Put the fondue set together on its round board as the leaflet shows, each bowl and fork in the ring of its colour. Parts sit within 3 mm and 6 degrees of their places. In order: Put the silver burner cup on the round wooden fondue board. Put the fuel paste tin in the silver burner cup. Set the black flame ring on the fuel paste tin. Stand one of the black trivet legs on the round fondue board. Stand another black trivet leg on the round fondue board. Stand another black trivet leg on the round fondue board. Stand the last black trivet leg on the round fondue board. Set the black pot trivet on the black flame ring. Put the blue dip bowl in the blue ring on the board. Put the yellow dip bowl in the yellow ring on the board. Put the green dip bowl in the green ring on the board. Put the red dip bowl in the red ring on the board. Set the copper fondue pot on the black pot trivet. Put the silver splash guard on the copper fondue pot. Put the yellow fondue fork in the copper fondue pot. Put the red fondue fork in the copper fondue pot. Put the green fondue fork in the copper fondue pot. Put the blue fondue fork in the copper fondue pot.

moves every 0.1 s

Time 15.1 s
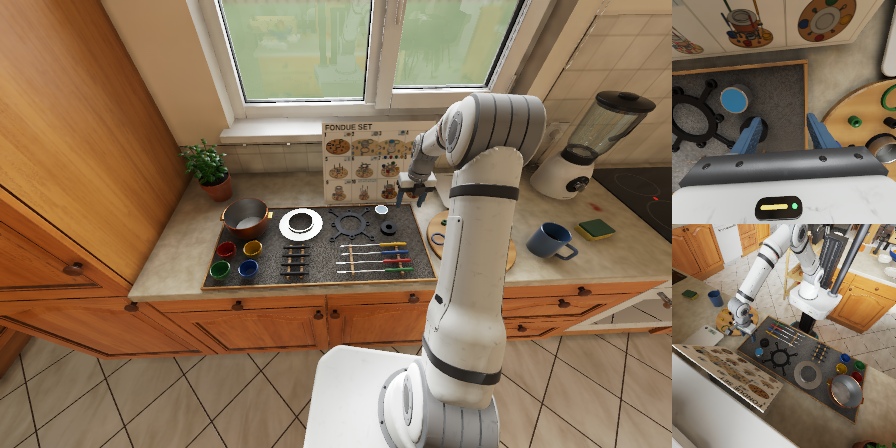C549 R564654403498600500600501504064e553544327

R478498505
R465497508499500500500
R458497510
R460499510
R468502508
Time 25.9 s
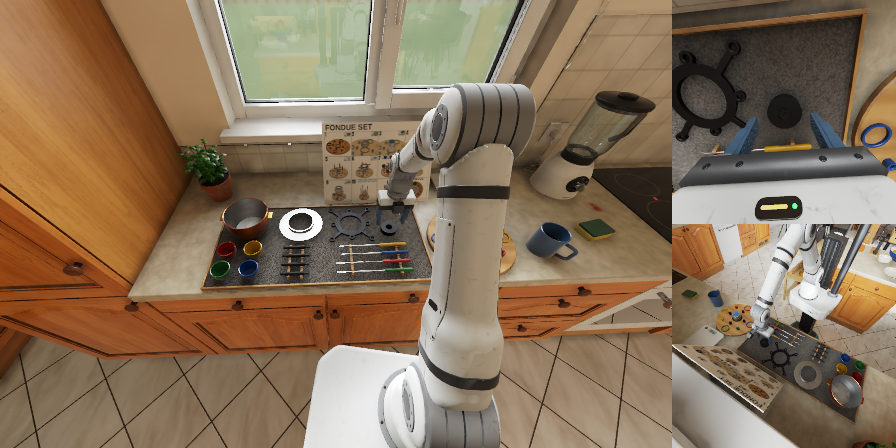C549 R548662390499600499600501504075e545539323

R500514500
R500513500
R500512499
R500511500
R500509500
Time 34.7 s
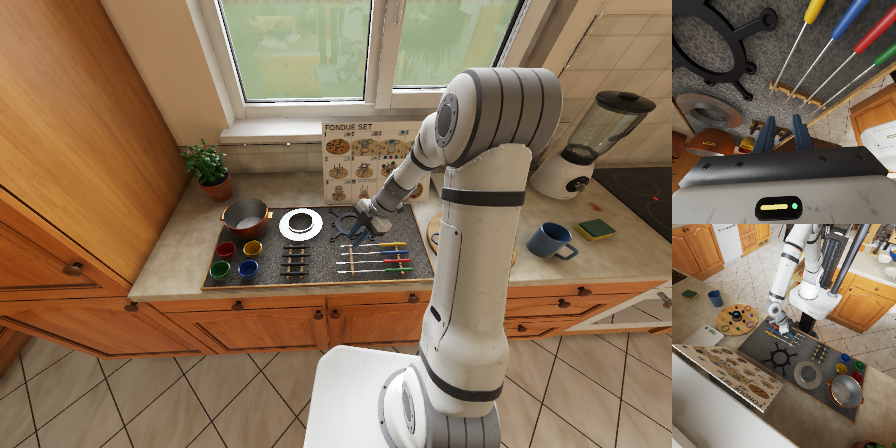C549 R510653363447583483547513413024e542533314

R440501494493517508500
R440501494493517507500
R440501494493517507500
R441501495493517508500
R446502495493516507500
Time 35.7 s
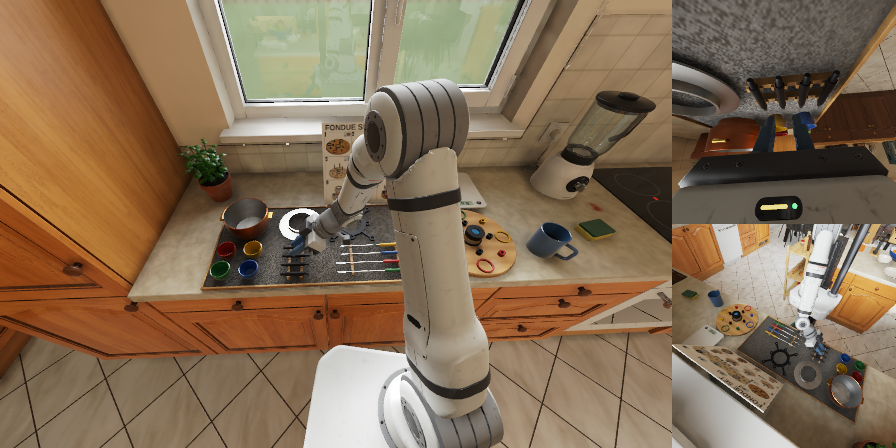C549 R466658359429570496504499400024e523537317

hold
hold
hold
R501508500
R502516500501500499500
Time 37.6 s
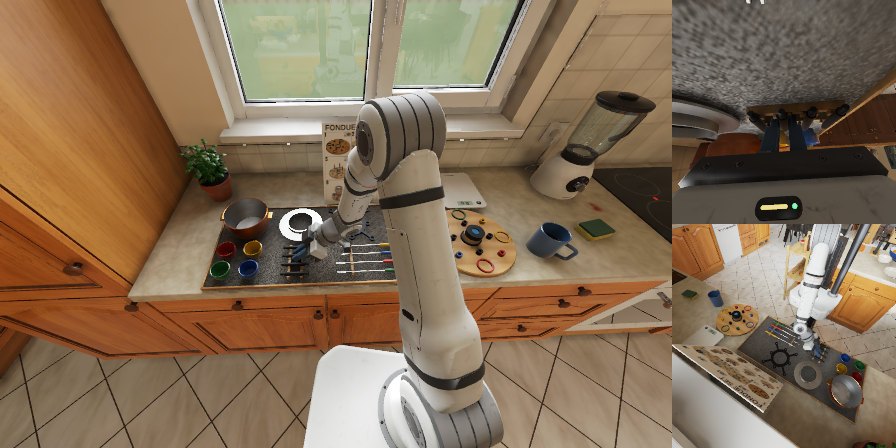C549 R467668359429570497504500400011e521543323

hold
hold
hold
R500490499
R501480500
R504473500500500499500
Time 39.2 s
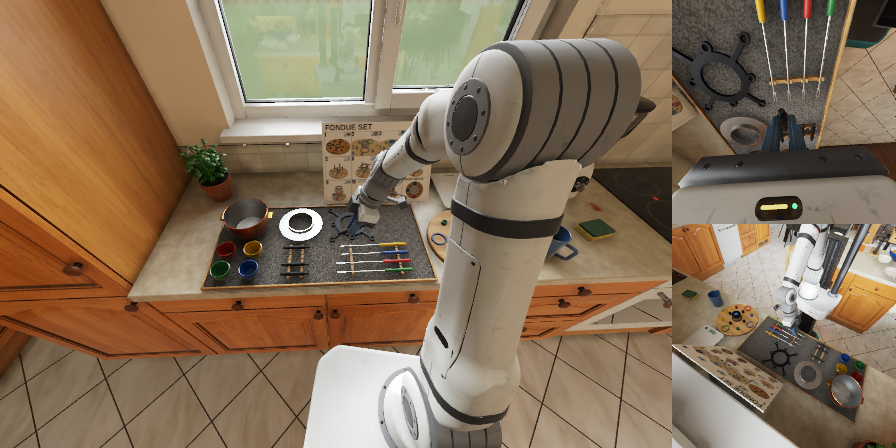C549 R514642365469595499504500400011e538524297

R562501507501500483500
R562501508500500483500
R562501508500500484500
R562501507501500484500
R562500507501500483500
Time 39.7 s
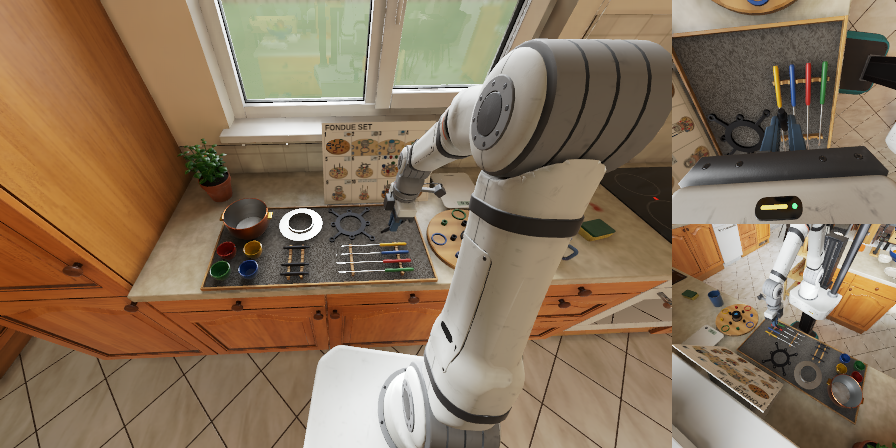C549 R546642368497600500504500400011e544524298

R562500507501500483500
R562500508500500483500
R562500508500500483500
R562500507501500484500
R562499507501500484500
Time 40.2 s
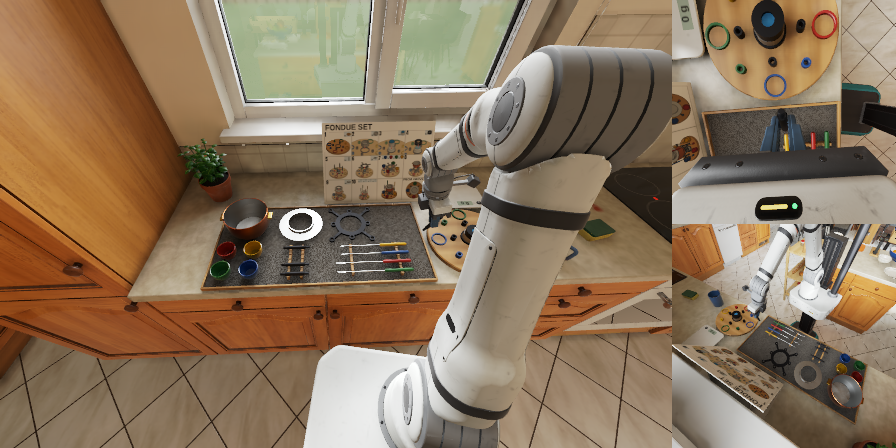C549 R578642372525597501504500400011e550526301

R562499507501500483500
R562499507500500483500
R561499507500500484500
R561498507501500484500
R561499507501500483500
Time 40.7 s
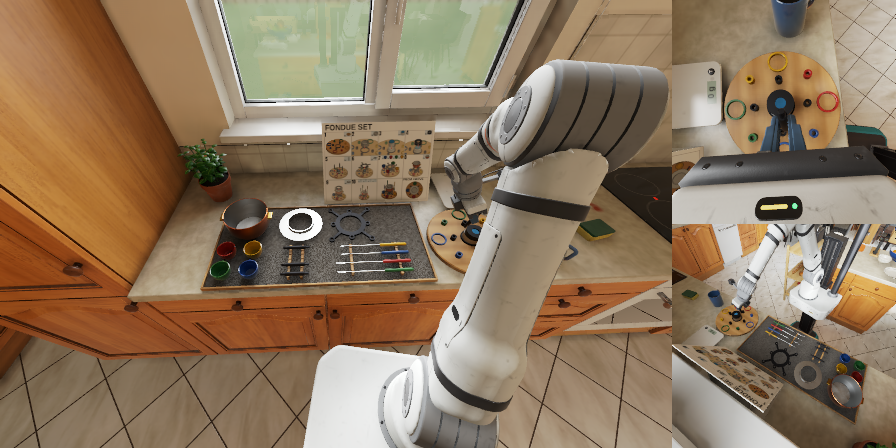C549 R610641376551586502503500400011e558530307

R561501507501500483500
R558505507500500484500
R545515506500500487500
R530524504500499490500
R515525502500499494500
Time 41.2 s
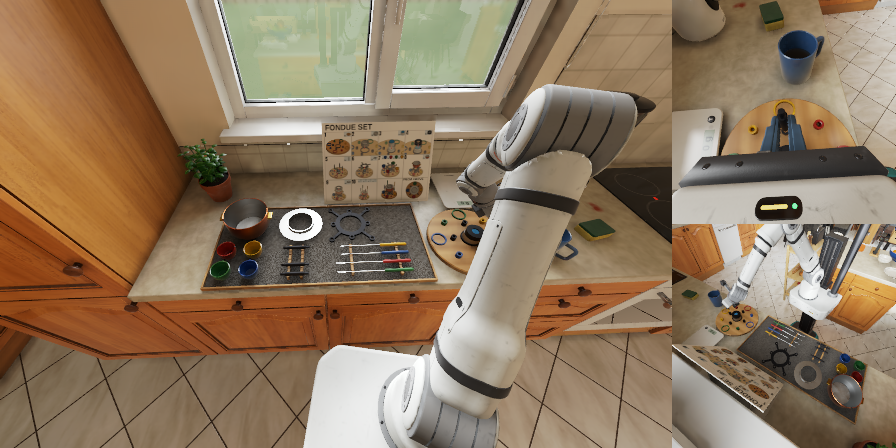C549 R633648379569572502504500400011e567538316

R505519500
R500510499
hold
R500501500
hold
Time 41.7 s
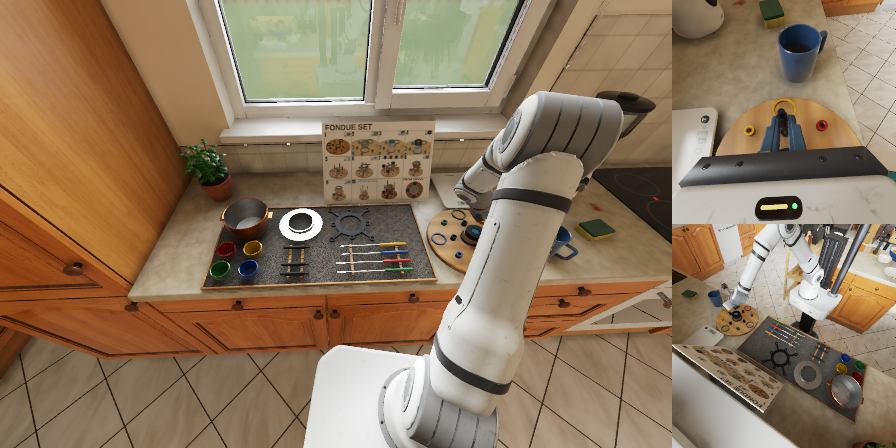C549 R634652379570572503504500400011e569541320

hold
hold
R499505500
R499510500500500499500
R499511500
R500509500
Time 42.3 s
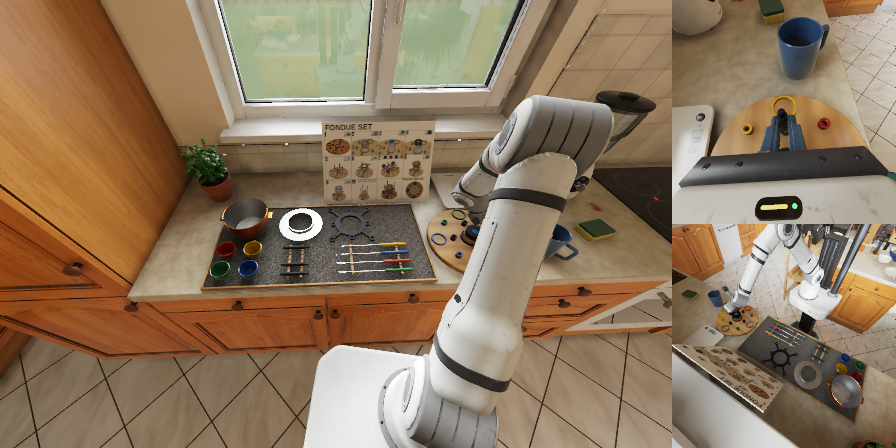C549 R634655379570571502504500400011e569543321

R500507500
R500507500
R500507500
R500506500
hold
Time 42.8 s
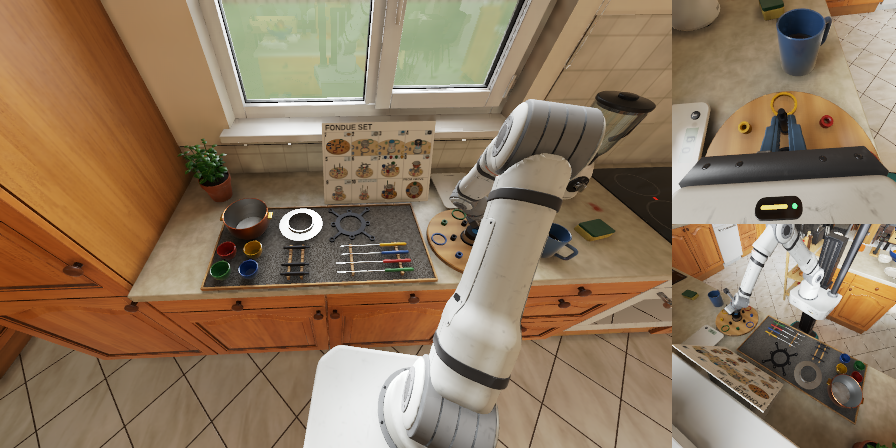C549 R634658379571571503504500400011e570545324

hold
hold
R500502500499500501514
hold
hold
hold
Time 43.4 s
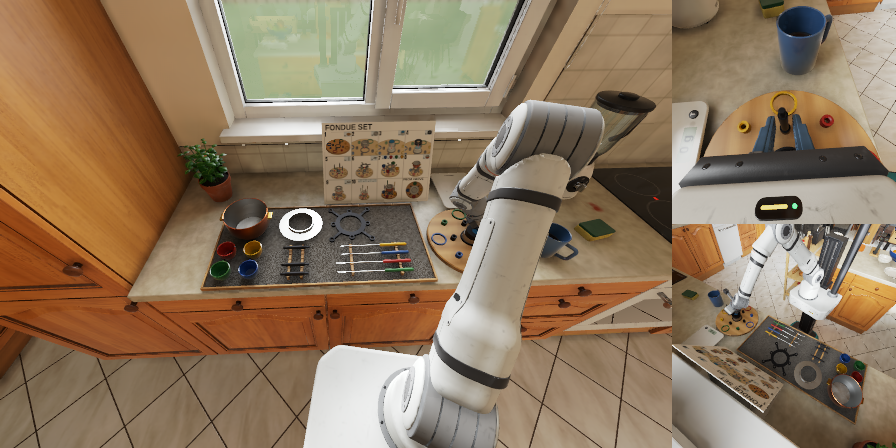C549 R634659379570571502504499400025e570545324

hold
hold
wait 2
R490490499
R480481499
R468476498500500502500
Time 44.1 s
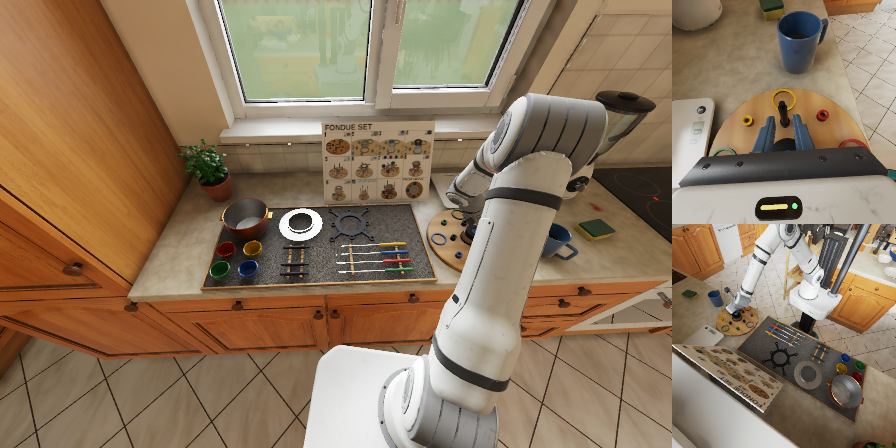C549 R628654379570571502504499400025e567542322

R459479498500500505500
R450489497500500510500
R442499496499500515500
R438505496499500518500
R438505496499501519500
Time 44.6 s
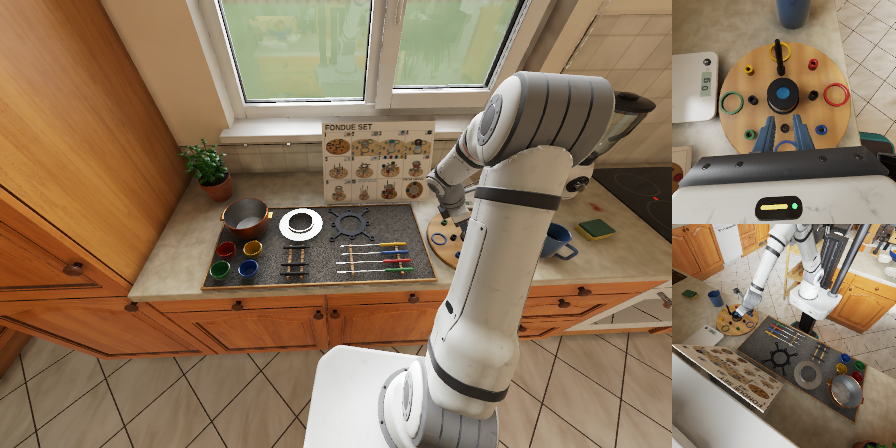C549 R600651377552585502504499400025e556534314

R438505495499501519500
R437505496499500519500
R437505496500500519500
R437504496500500519500
R437503495499500519500
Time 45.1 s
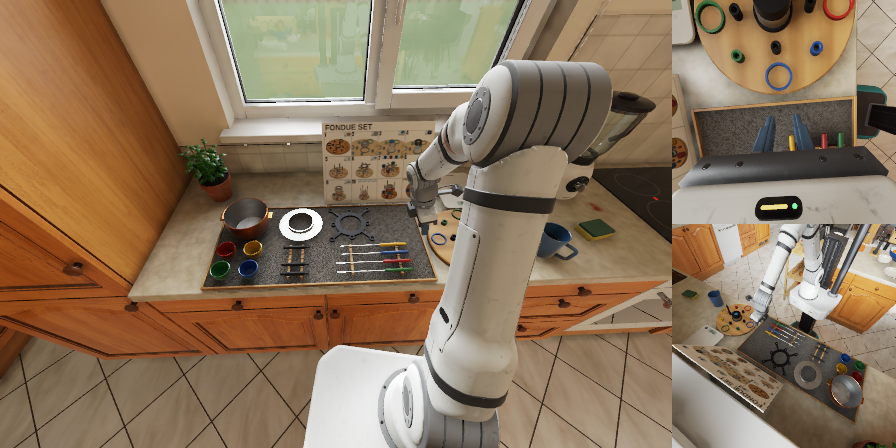C549 R568653375523597501504500400025e549530310

R436504496499500519500
R436504496499500519500
R437503496499500519500
R437502495499500519500
R436502496500500519500
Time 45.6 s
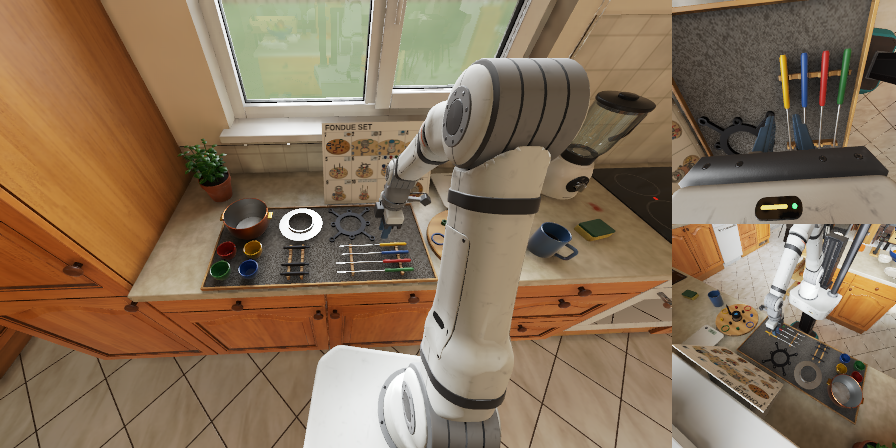C549 R535654372491600499504499400025e542529309

R436502496500500519500
R437502496499500519500
R437501495499500519500
R437501496499500519500
R437501495499500519500
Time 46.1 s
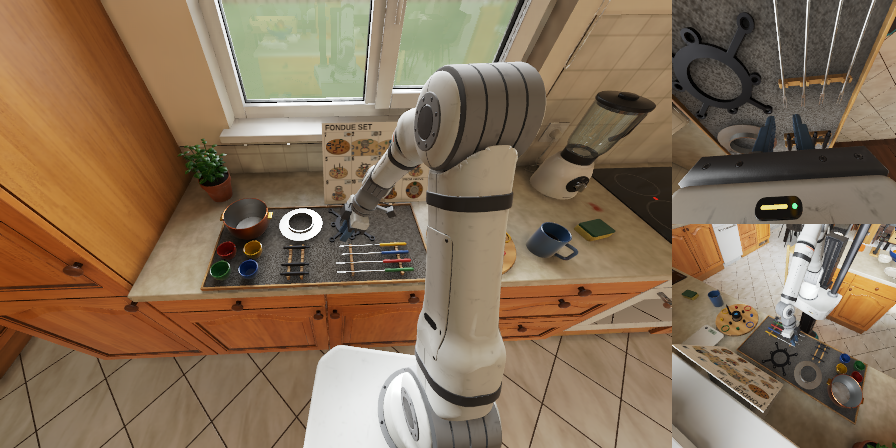C549 R502655370459591498504499400025e536531311

R437501496499501519500
R437500496500501519500
R439500496500500519500
R444500496500500517500
R452502497499500515500
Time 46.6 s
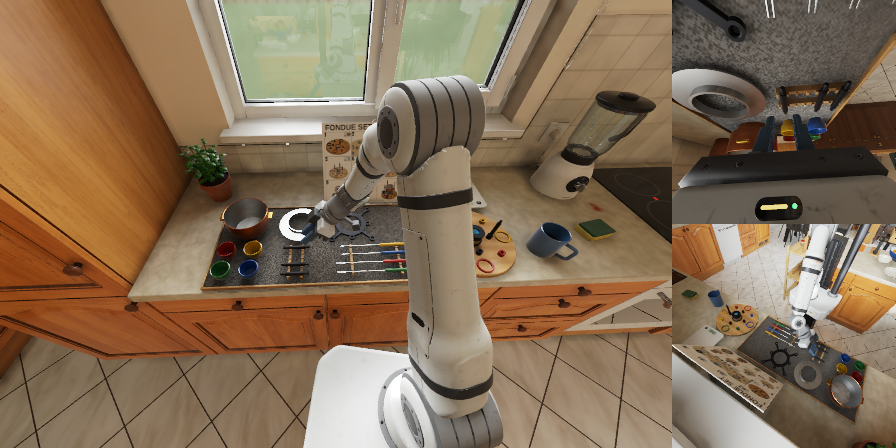C549 R472655368434575497504500400025e527536316

R470508497
R488512499500500504500
R498509500
hold
hold
hold
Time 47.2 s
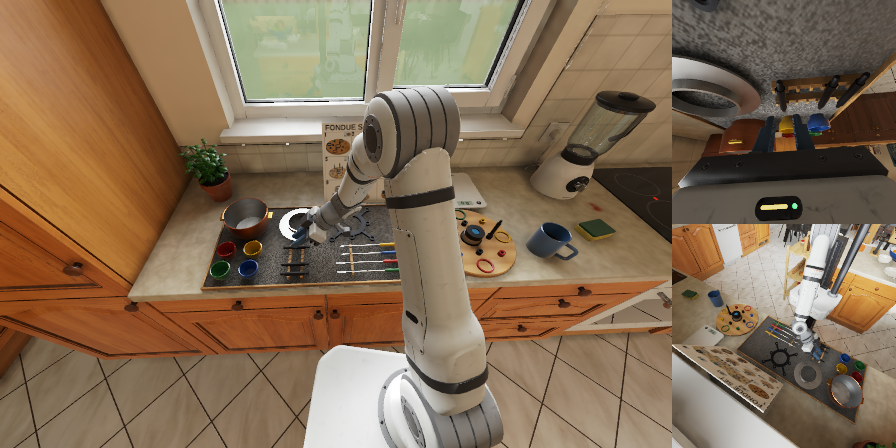C549 R466659367429571497504499400025e523540321

hold
R500508500500500501500
R500515500
R500517500
R500515500
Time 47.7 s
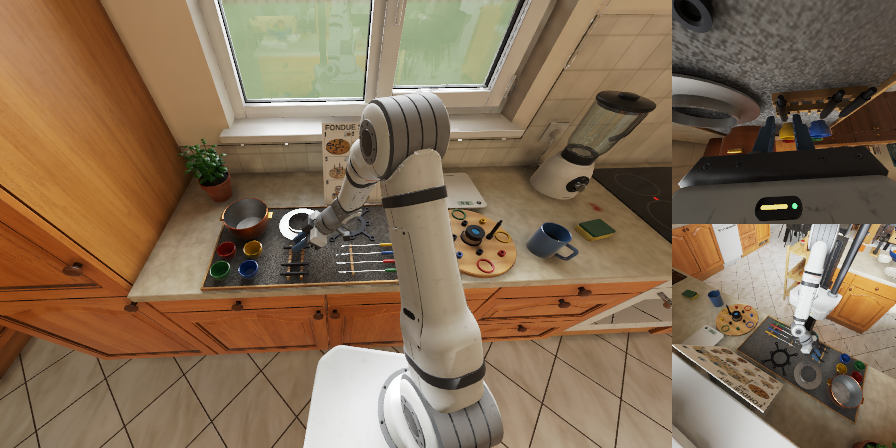C549 R466664367429570497504499400025e522543324

R500513499
R500511500
R500506500
hold
hold
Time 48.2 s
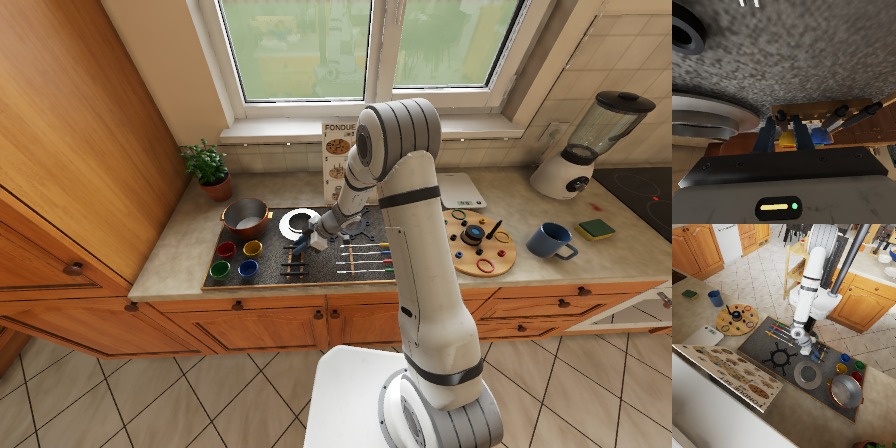C549 R466668367429570497504499400025e521545327

hold
R500500500500500500475
hold
hold
hold
hold
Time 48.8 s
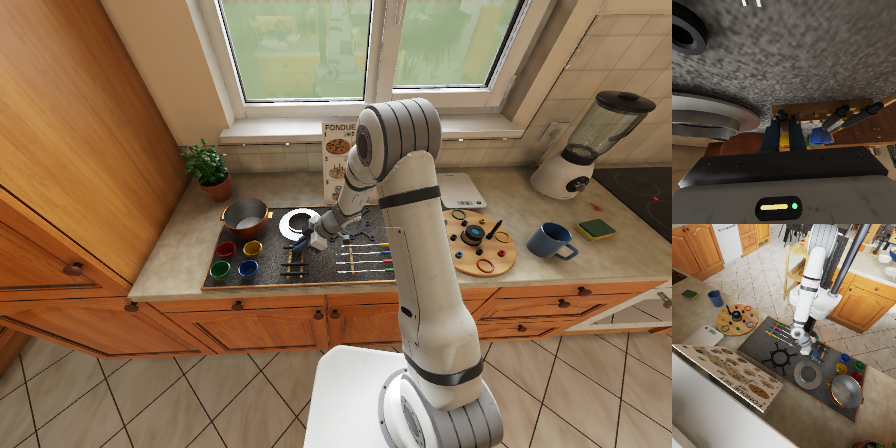C549 R466668367429570497504499400011e521545326

hold
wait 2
R500490499
R501480500
R508474501500500498500
R517477503500500495500
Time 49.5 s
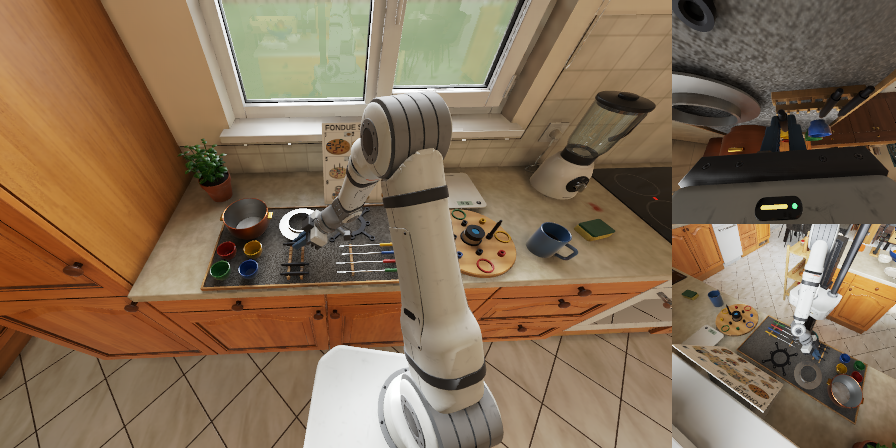C549 R467662367430571497504500400011e523541322

R534485507500500490500
R550493509501500485500
R559496511501500482500
R561497511501500481500
R561498511500500481500
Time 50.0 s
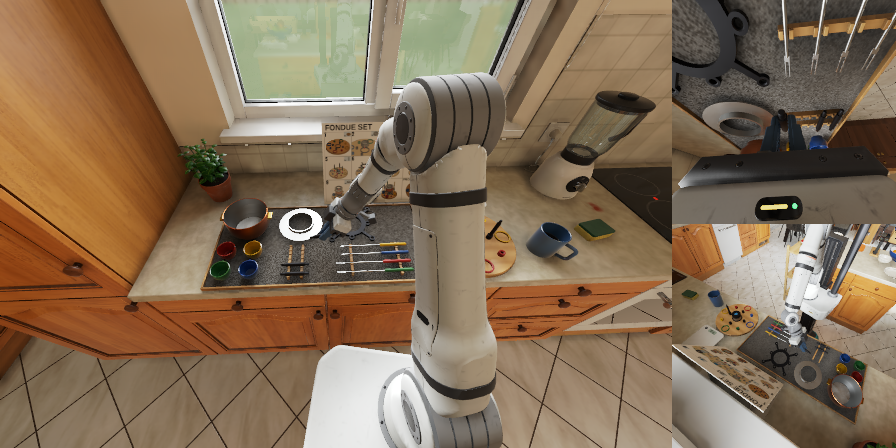C549 R492657372450586498504500400011e532534316

R561498511500500481500
R562497511501500481500
R562496511501500481500
R562496511501500481500
R562497511501500481500
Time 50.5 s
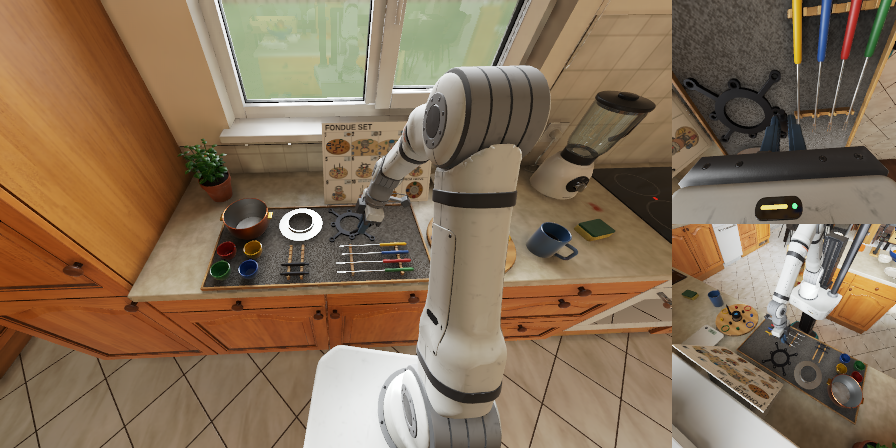C549 R524655377480598499504499400011e539532313

R562496511501500481500
R562495511501500481500
R562495511501500481500
R562495511500500481500
R562495511500500481500
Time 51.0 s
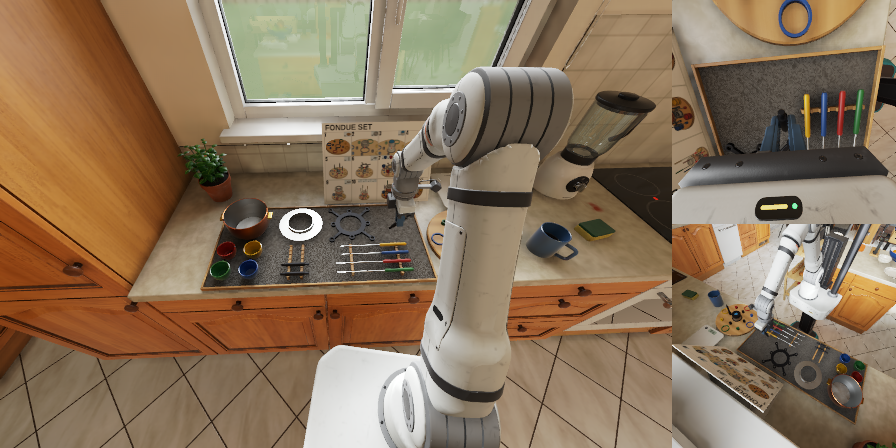C549 R556653383512599500504500400011e545533314

R561494511501500480500
R561494510501500480500
R562494510501500481500
R562494511501500481500
R562493511501500481500
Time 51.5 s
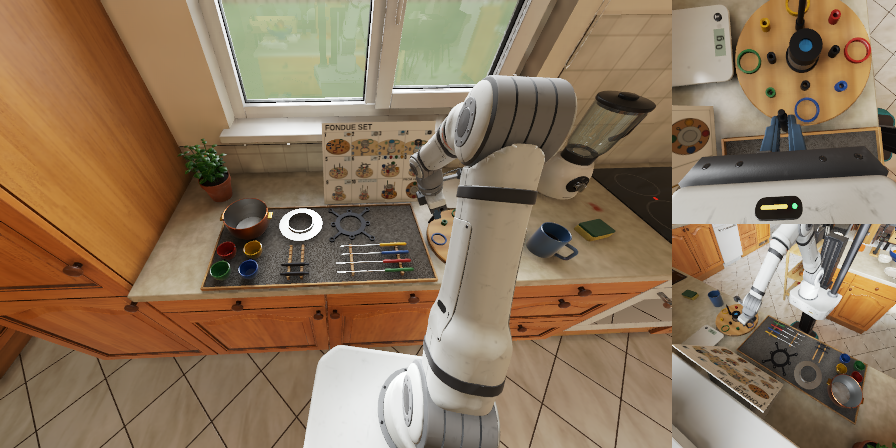C549 R588650389544590502503500400011e552536319

R560493511500500481500
R559494510500500481500
R552499509501500484500
R540506507501500487500
R523512504500500492500
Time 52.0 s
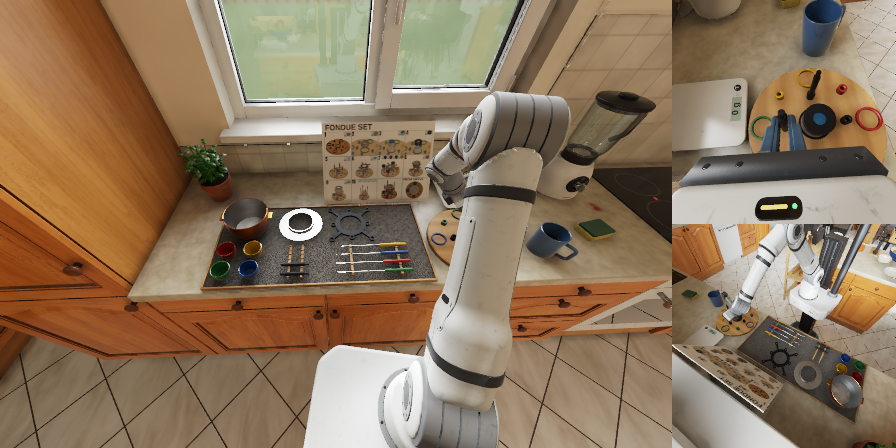C549 R616649394568573502503500400011e559544326

R508514501
R501509500
hold
hold
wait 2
R500504499
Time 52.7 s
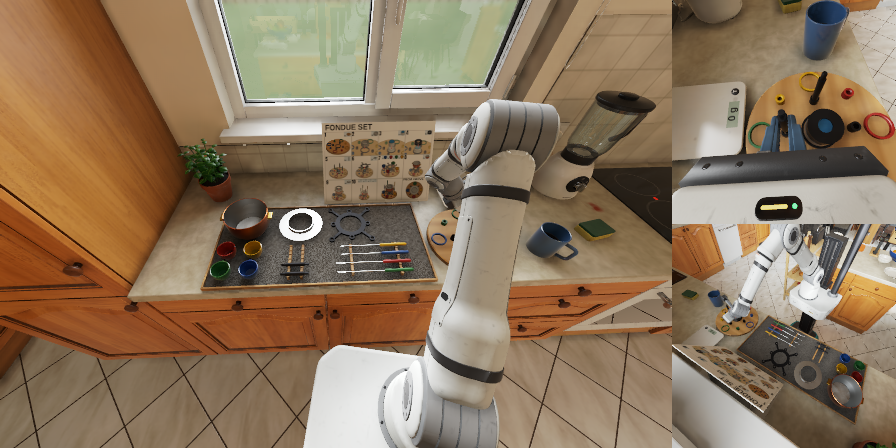C549 R618653394570571502503500400011e560546328

R499508499
R499509500
R499507500
R500507500
R500507500
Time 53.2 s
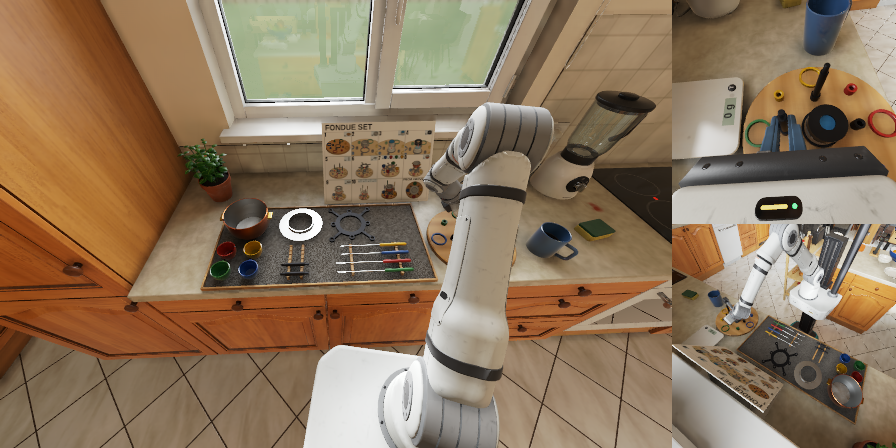C549 R618657394570571502503500400011e561548330

R500507500
R500505500
hold
hold
hold
R500502499500500500514
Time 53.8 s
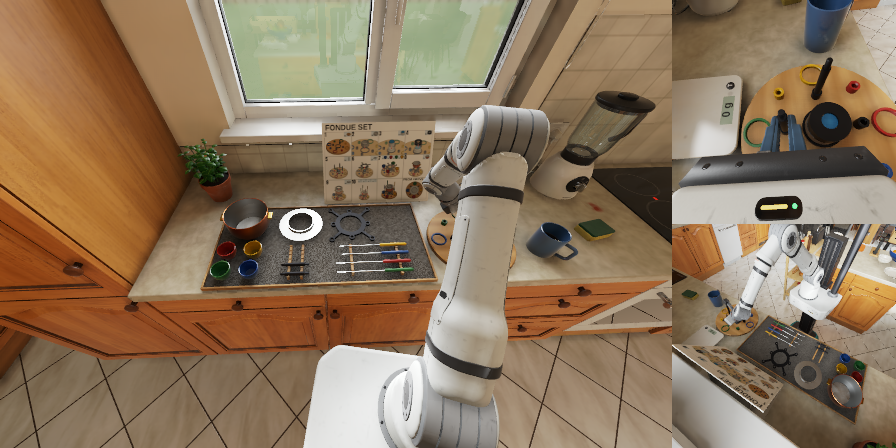C549 R618658394570571502503500400011e561550331

hold
hold
hold
hold
hold
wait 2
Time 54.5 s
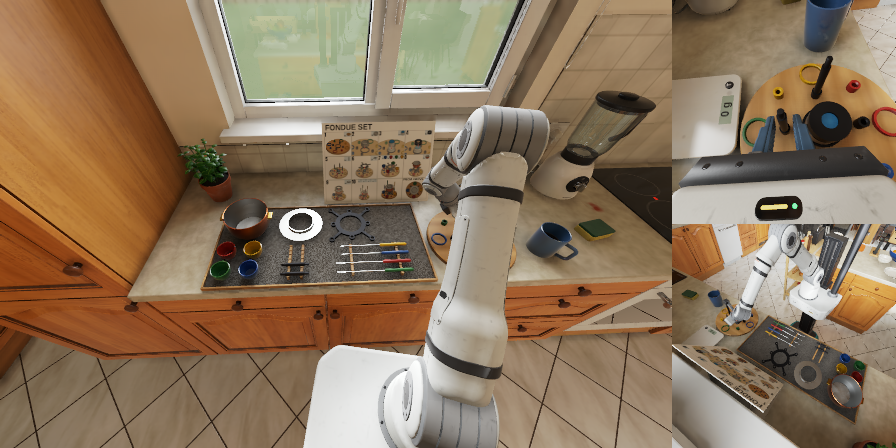C549 R618659394570571502503500400025e561550331

R491491500
R482482499
R471476497500499502500
R463479494500500505500
R454488489499500510500
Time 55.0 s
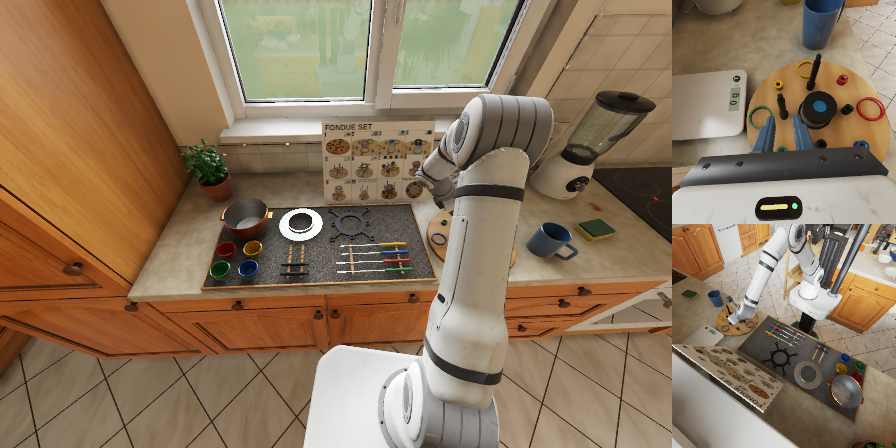C549 R607651393568573503504500400025e555543326

R448498483499500515500
R445504480499500518500
R444505479499500519500
R443505480499500519500
R443505480499500519500
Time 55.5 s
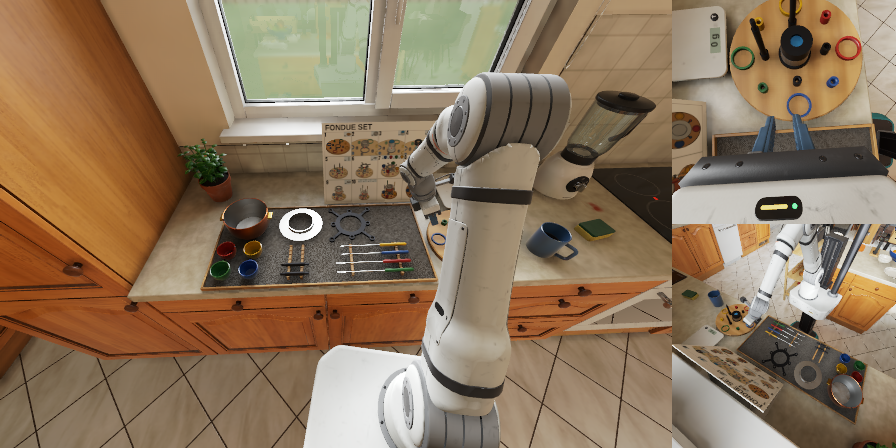C549 R578652383544590501504500400025e547534316

R444504480499500519500
R444504479499500519500
R443504479499501519500
R443504480499501519500
R443503480499500519500
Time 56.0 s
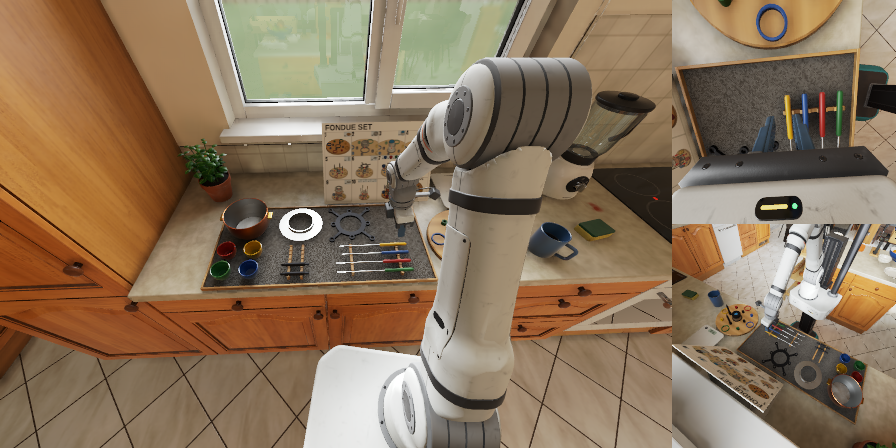C549 R549654372513599500503500400025e542529308

R443503480500500519500
R442503479500500519500
R443502479499500519500
R443502480499500519500
R443501480499500519500
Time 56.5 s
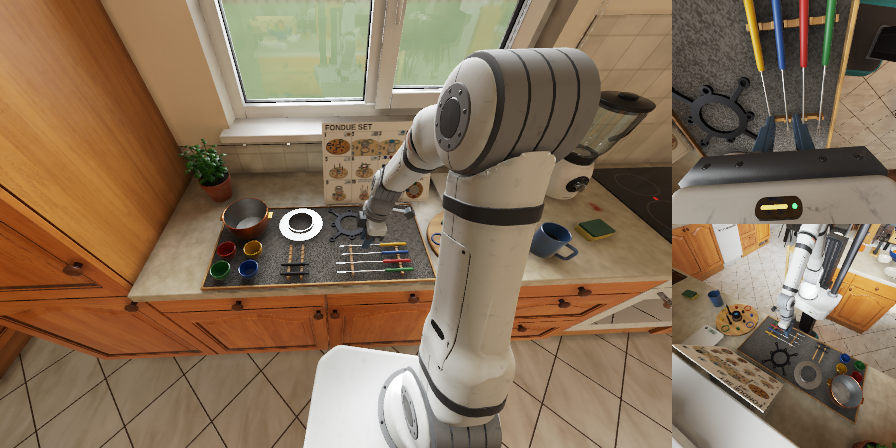C549 R519655362481598499504500400025e537526303

R443501480499500519500
R443501480499500519500
R443501479499500519500
R444500479499500519500
R444500480500500519500
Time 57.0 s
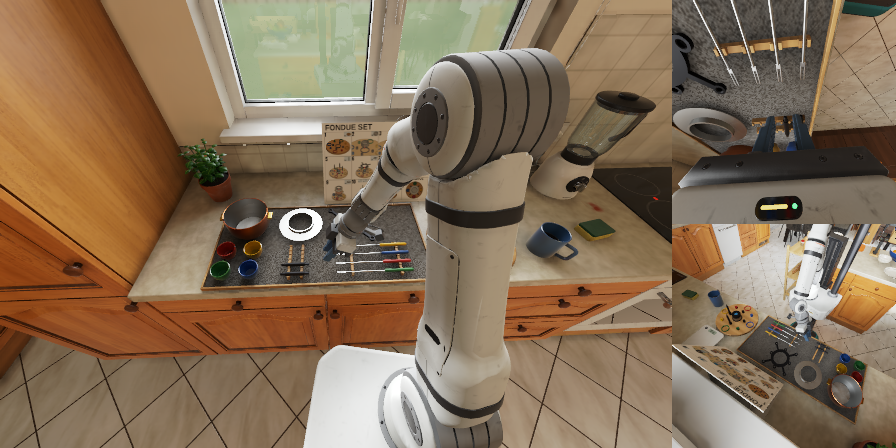C549 R490655351450587498504500400025e531527303

R445500480500500519500
R450501482499500517500
R459503485499500515500
R475508491500500509500
R491511497500500504500
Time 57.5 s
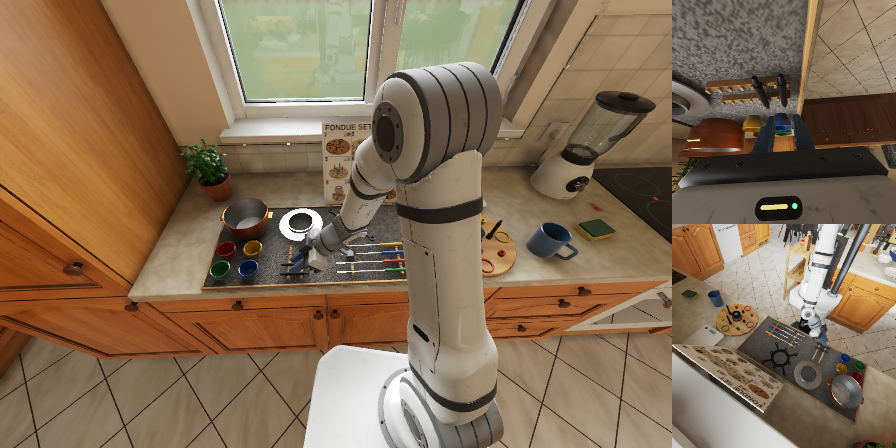C549 R468656343430571498504500400025e523531308

R499508499
hold
R500501500
hold
hold
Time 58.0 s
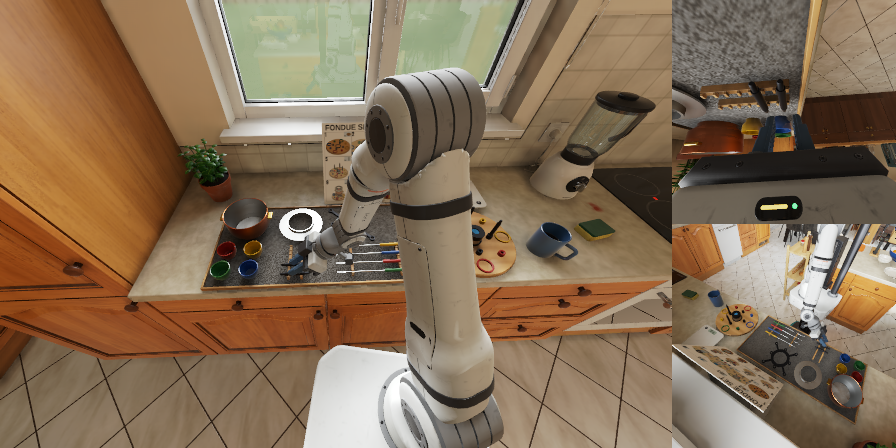C549 R467659343429570497504500400025e522532310

hold
hold
R500507499
R500515499
R500518499
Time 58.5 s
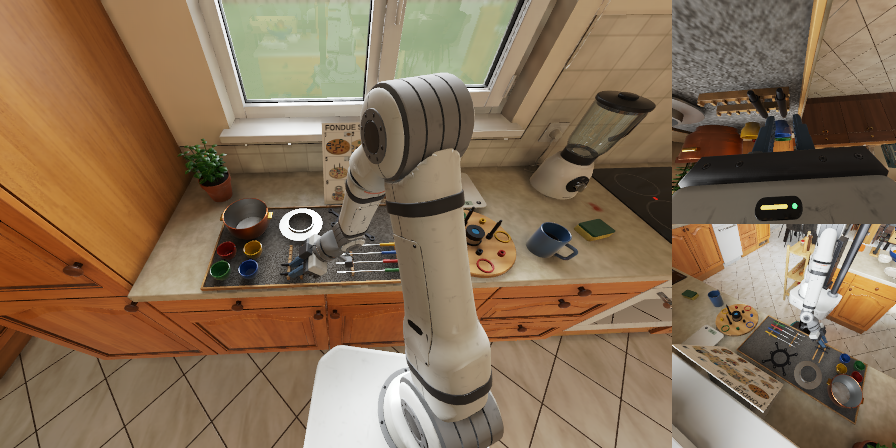C549 R467663342429570497504500400025e521534312

R500516500
R501513500
R501510500
R500506500
hold
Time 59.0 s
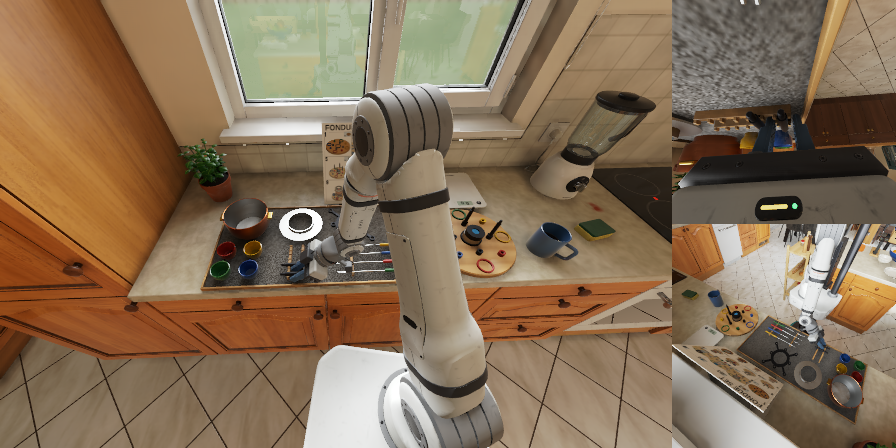C549 R467668342429570497504500400025e519538318

hold
hold
R500500500499500500475
hold
hold
hold
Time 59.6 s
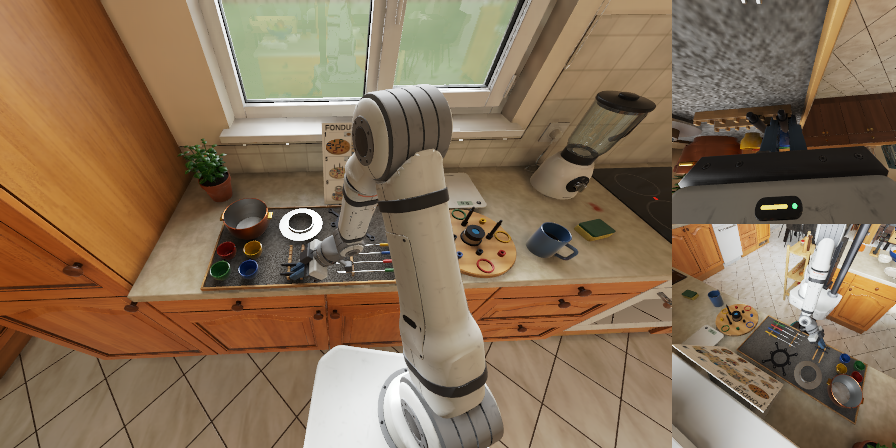C549 R467668343429570497504499400011e519539318

hold
hold
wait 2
R500489499
R501479500
R508474501501500498500
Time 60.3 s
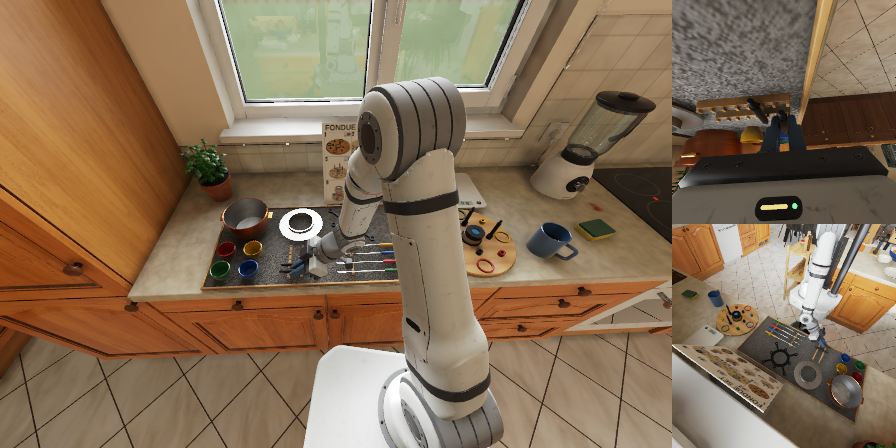C549 R468663343429571497503499400011e521536315

R517478503501500495500
R534485505500500490500
R550493507500500485500
R559497508501500482500
R561498509501500481500
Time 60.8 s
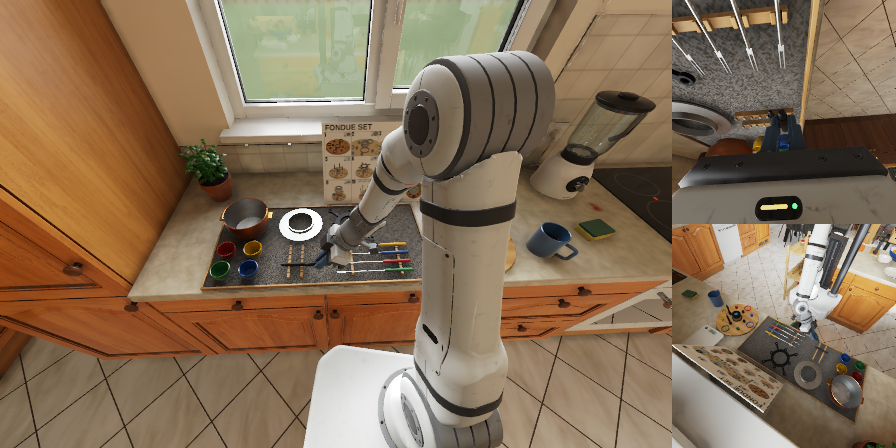C549 R490657345447585498504500400011e531527304

R561497509501500481500
R562497509501500481500
R562497508501500481500
R562497508501500481500
R562497509500500481500
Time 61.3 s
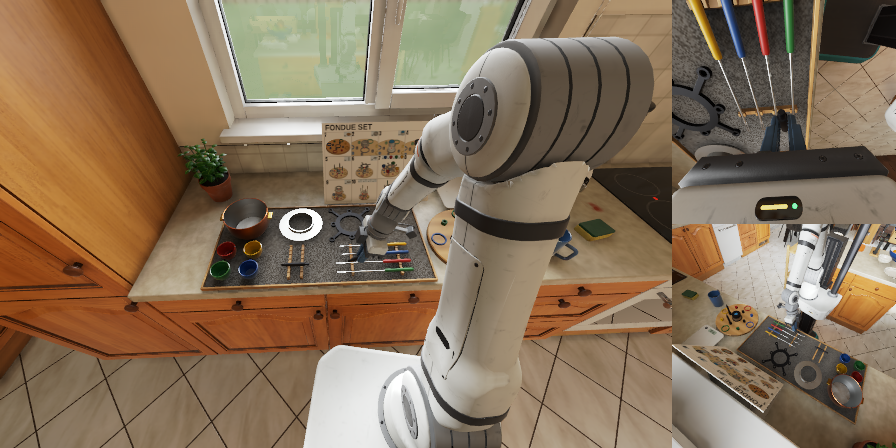C549 R522656350476597499504500400011e539523297

R562497509500500480500
R562496509501500480500
R562495508501500481500
R563495508500500481500
R563495508500500481500
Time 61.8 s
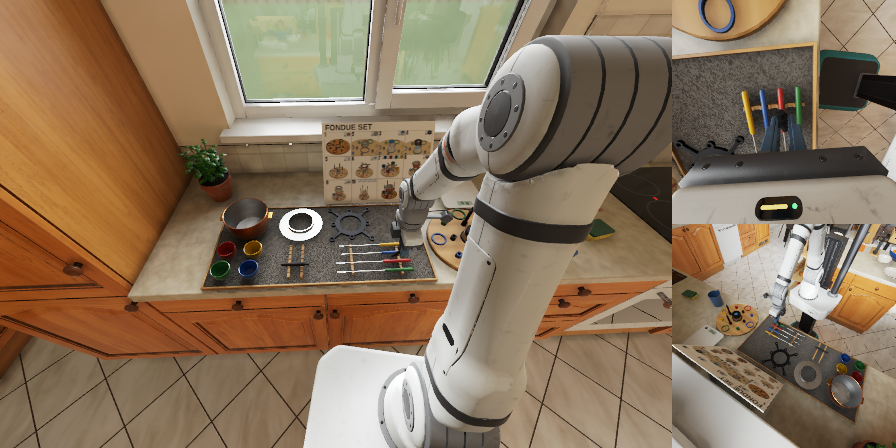C549 R554653354509600500504499400011e544523296

R562495508501499480500
R562494508501499480500
R562494508501500481500
R562494508501500481500
R562493508501500481500
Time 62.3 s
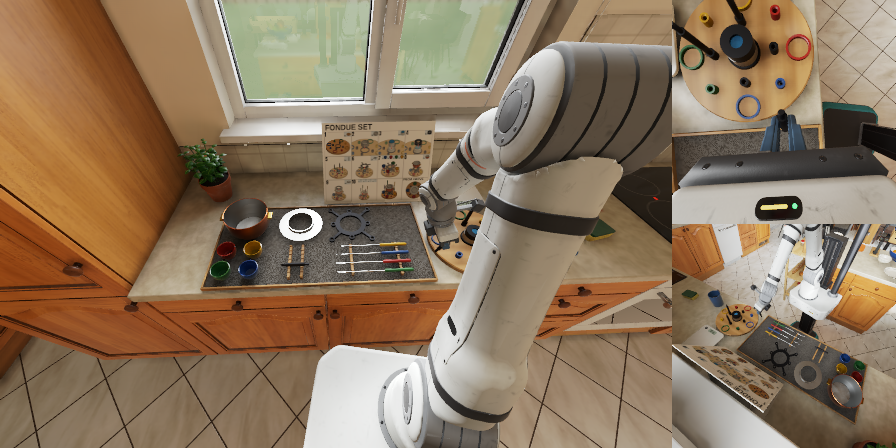C549 R586650358541591502505500400011e550525299

R561493508500500480500
R561493508500500480500
R560494508501500481500
R552499506501500484500
R541505505501500487500
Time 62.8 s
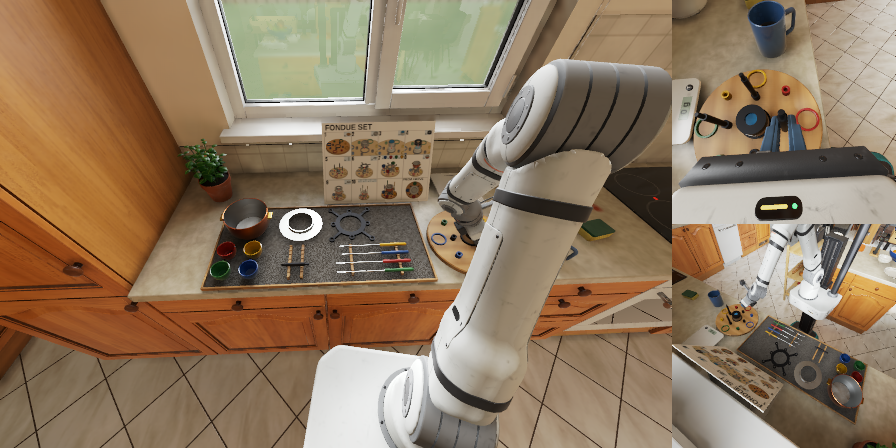C549 R615648362567574503504500400011e558530307

R523511503500500492500
R508514501
R501510500
hold
hold
hold
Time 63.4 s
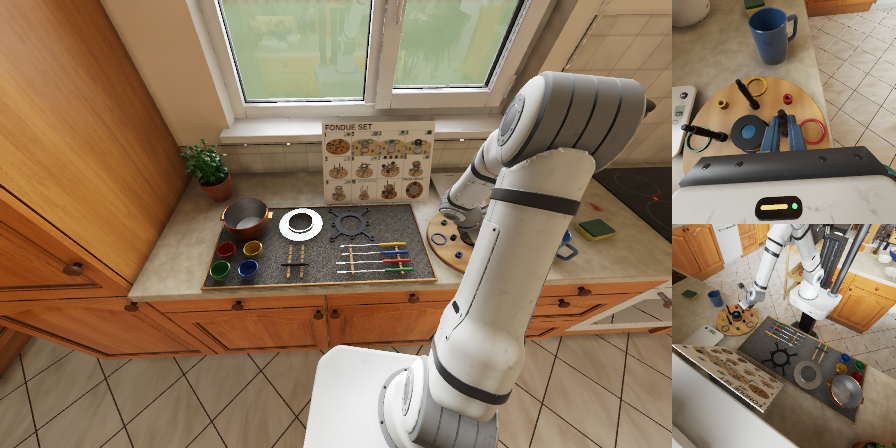C549 R619653363570571503504500400011e561534312

hold
R499504499
R499508499
R500510500
R500508500
R500507500
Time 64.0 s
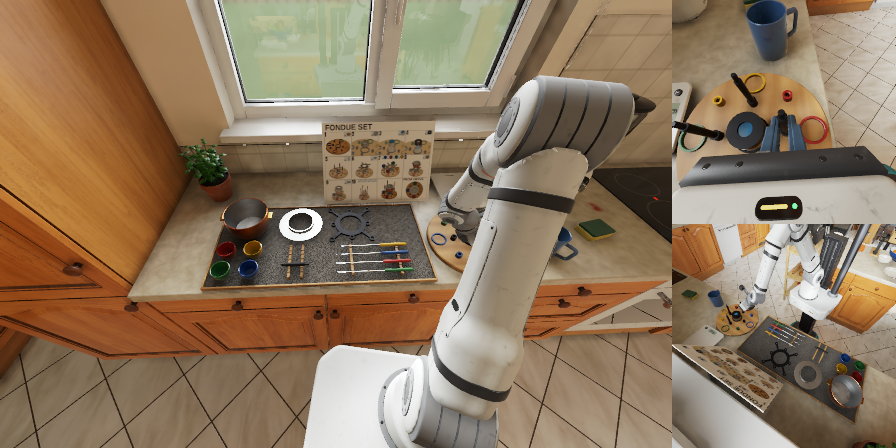C549 R619656363570571503504500400011e562535315

R500507499
R500506500
R500505500
hold
hold
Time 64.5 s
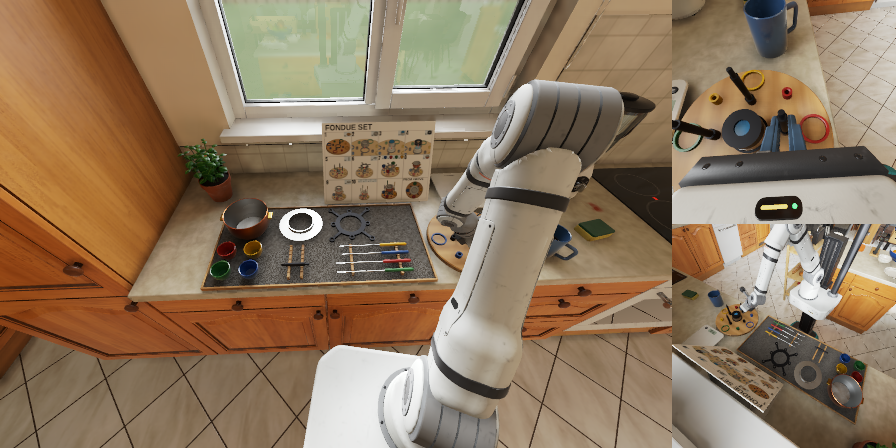C549 R619659363571571503504500400011e563537317

hold
R500502500500500500514
hold
hold
hold
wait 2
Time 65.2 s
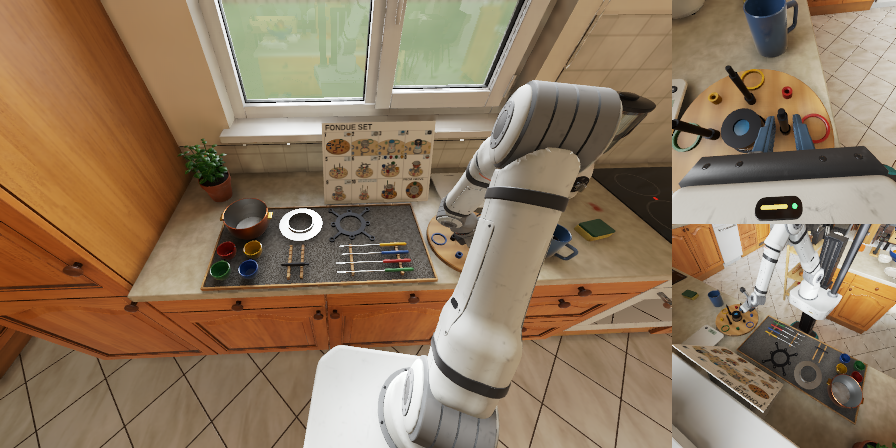C549 R619659363571571503504500400025e563537317

hold
hold
R491491499
R480482499500500501500
R468476498500500503500
R461478497499500505500
